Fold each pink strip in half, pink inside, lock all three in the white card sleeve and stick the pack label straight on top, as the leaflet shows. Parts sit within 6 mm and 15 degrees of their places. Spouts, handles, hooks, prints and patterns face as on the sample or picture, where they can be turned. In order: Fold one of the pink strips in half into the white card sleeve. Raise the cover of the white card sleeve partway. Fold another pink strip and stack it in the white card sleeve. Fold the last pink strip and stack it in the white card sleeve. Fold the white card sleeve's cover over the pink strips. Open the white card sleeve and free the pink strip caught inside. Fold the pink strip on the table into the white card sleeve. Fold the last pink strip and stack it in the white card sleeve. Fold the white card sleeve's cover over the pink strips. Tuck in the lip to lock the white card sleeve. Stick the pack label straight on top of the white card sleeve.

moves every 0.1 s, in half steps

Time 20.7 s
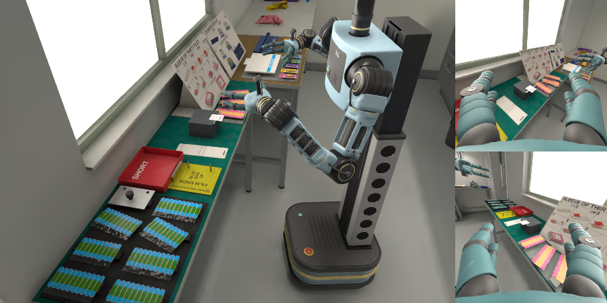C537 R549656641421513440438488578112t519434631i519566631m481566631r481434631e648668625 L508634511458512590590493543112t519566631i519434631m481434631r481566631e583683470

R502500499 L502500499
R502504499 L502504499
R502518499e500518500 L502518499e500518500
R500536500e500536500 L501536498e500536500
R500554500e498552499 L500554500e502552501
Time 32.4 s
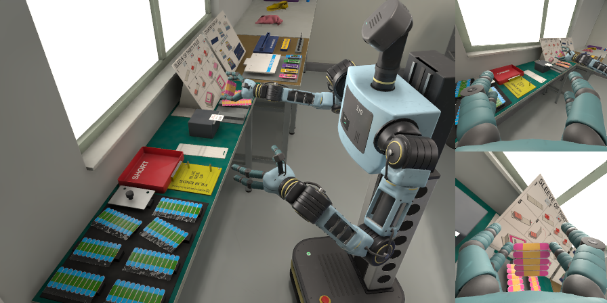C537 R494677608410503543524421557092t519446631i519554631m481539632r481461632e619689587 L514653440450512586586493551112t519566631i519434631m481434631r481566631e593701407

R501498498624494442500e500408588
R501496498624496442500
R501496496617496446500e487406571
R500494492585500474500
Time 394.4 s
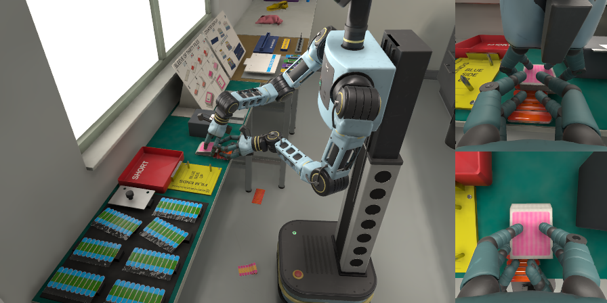C537 R476710543466594508523500597023t517480632i519520631m481541632r481460632e551671588 L487710537406526520521499598014t519515631i519485631m481485631r481515631e573686458

R498496499 L499508498
R498496501
R498494501
hold
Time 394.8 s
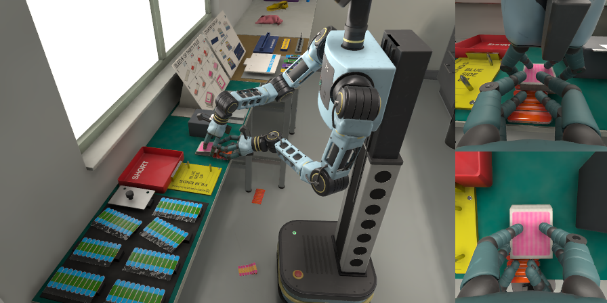C537 R475710543466594508523500597023t517480632i519520631m481541632r481460632e551671587 L487710537406526520521499598014t519515631i519485631m481485631r481515632e573686458

Lr500500499
hold
hold
hold
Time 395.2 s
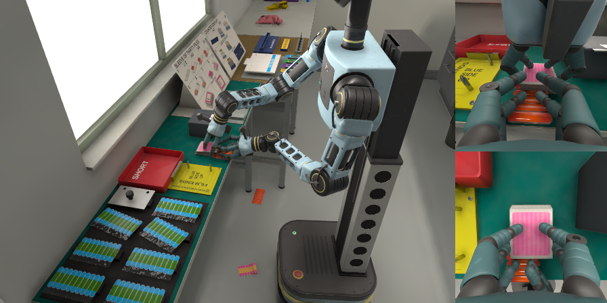C537 R475710543466594508523500597023t517480632i519520631m481541632r481460632e551671587 L486710537405526520521499598014t519515631i519485631m481485630r481515630e573686458

Lm500500501
Lm500499501
Lr500501501
hold
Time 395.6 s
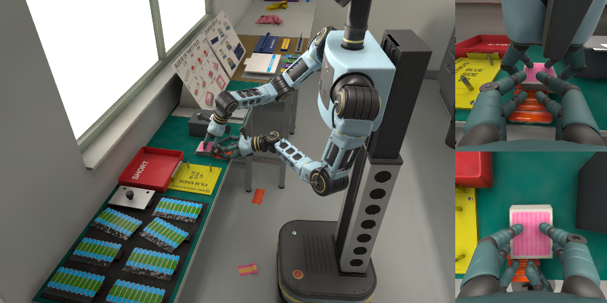C537 R475710543466594508523500597023t517480632i519520631m481541632r481460632e551671587 L487710537405526520521500598014t519515631i519485631m481486631r481514630e573686458

hold
Lm500498501r500501501
R500496500
Lr500502501
R498496499
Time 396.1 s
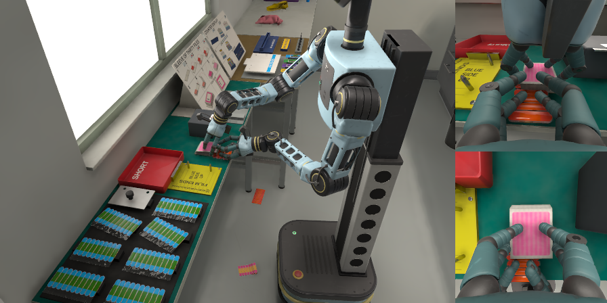C537 R475710543466594508523500597023t517480632i519520631m481541632r481460632e551671587 L487710537405526520521500598014t519515631i519485631m481486631r481514631e573686458

R498494501
R496494501 Lm500497501r500502501
hold
Lr500502501
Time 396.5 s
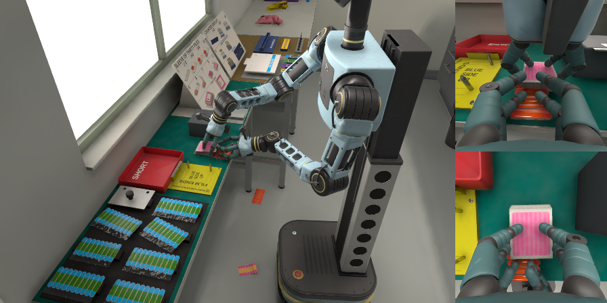C537 R474710543466594508523500597024t517480632i519520631m481541632r481460632e550670587 L486710537405526520521500598014t519515631i519485631m481485631r481515631e573686458

hold
Lr500502501
hold
hold
